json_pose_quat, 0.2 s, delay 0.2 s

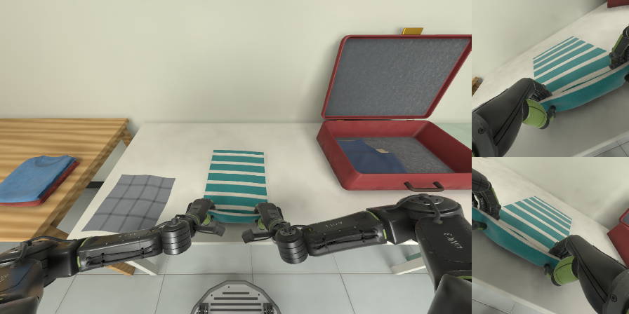R 365 -80 18, 16 20 -97, 99 0 16, 10, tips 18 41 120, 20 65 124, 4 67 124, -13 67 122, -28 68 109. L 377 91 20, 14 -20 -97, -99 1 -15, 8, tips 17 -43 118, 21 -65 124, 4 -68 124, -13 -70 122, -27 -70 109. Base. Head 0 46. Camera 101 0 624, 70 0 -72, 0 -100 0
{"right": {"position": [0.365, -0.080, 0.018], "rotation": [0.014, -0.695, -0.707, -0.128], "gripper": 0.010, "thumb": [0.018, 0.041, 0.120], "index": [0.020, 0.065, 0.124], "middle": [0.004, 0.067, 0.124], "ring": [-0.013, 0.067, 0.122], "little": [-0.028, 0.068, 0.109]}, "left": {"position": [0.377, 0.091, 0.020], "rotation": [0.019, 0.693, -0.710, 0.122], "gripper": 0.008, "thumb": [0.017, -0.043, 0.118], "index": [0.021, -0.065, 0.124], "middle": [0.004, -0.068, 0.124], "ring": [-0.013, -0.070, 0.122], "little": [-0.027, -0.070, 0.109]}, "base": [0.000, 0.000, 0.000], "head": [0.001, 0.801]}

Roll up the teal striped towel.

{"right": {"position": [0.367, -0.081, 0.017], "rotation": [0.006, -0.694, -0.707, -0.135], "gripper": 0.025, "thumb": [0.015, 0.026, 0.124], "index": [0.021, 0.067, 0.126], "middle": [0.004, 0.066, 0.125], "ring": [-0.013, 0.066, 0.121], "little": [-0.028, 0.070, 0.109]}, "left": {"position": [0.381, 0.092, 0.017], "rotation": [0.011, 0.692, -0.710, 0.130], "gripper": 0.027, "thumb": [0.015, -0.025, 0.124], "index": [0.021, -0.069, 0.125], "middle": [0.004, -0.068, 0.125], "ring": [-0.013, -0.068, 0.122], "little": [-0.027, -0.071, 0.109]}, "head": [0.001, 0.799]}
